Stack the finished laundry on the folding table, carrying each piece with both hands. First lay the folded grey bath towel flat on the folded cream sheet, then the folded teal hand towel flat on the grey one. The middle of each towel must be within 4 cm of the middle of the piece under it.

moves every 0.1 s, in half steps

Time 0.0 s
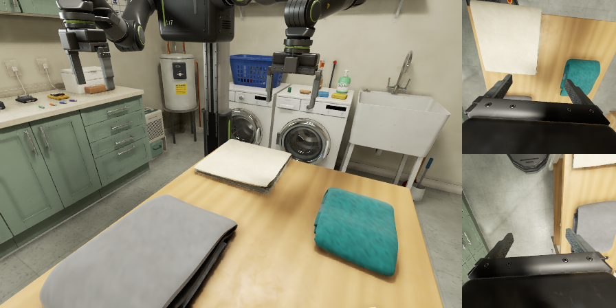C528 R413532402500600500588500452110e412503471 L543543406500600501588500452110e591467457

R499498506 L501496504
L499498506
L496500508498504501500
L489502516497510502500
L484506522494514505500
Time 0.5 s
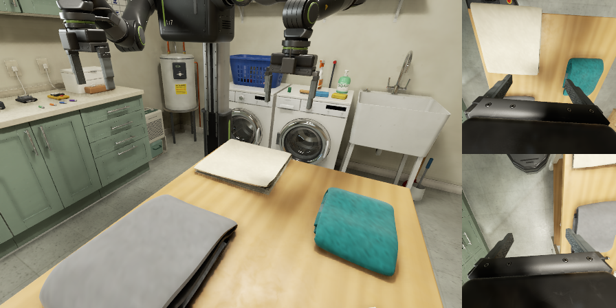C528 R413532402500600501588500452110e413503471 L541544408499600499585501448110e591466458

R498498504 L476512528493520508500
L468516537493526510500
L463518541491530512500
L461518542491532512500
L461518542491532512500
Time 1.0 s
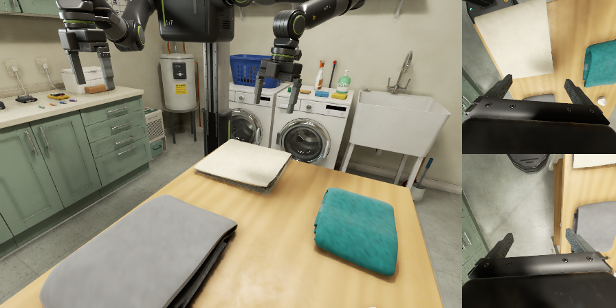C528 R413532402500600501588500452110e412503471 L532549417488599494568504427110e593468462

L461520542488530511500
L461520542488530511500
L461518542491532512500
L461518542491532512500
L463518541491530512500
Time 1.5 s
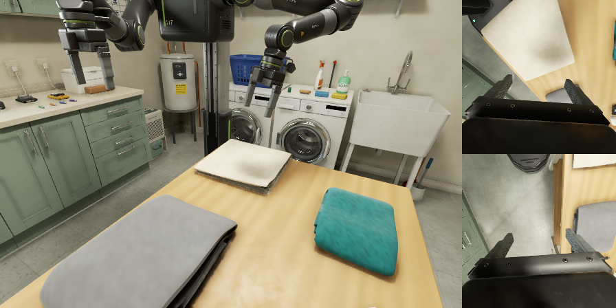C528 R413532402500600501588500452110e412503471 L521555428474596490543502410110e594481471

L466516538492526509500
L471514532493522508500
L480510523496516505500
L488504514498510504500
hold
